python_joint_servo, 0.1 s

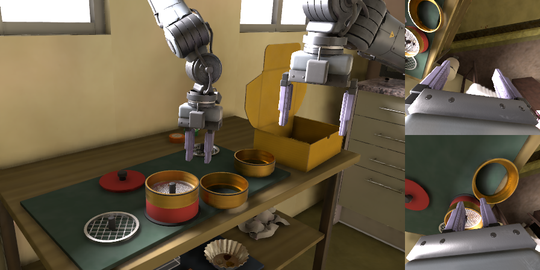R joints 62 58 -110 111 -47 -31 120, 325 -290 120, 8 2 -100, -23 97 0, 34. L joints 11 -6 -40 102 6 -115 35, 390 -29 264, 0 0 -100, 0 100 0, 94. Torso joints 629. Camera 1025 59 444, -85 -41 -33, -45 89 3
right.servo_j([1.080, 1.020, -1.920, 1.934, -0.823, -0.537, 2.089])
right.gripper.move(0.034)
left.servo_j([0.197, -0.111, -0.695, 1.788, 0.101, -2.009, 0.611])
left.gripper.move(0.094)
torso.move(0.629)

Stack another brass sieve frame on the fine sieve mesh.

right.servo_j([1.016, 0.993, -1.935, 1.887, -0.742, -0.560, 2.044])
left.servo_j([0.198, -0.111, -0.696, 1.787, 0.101, -2.009, 0.612])
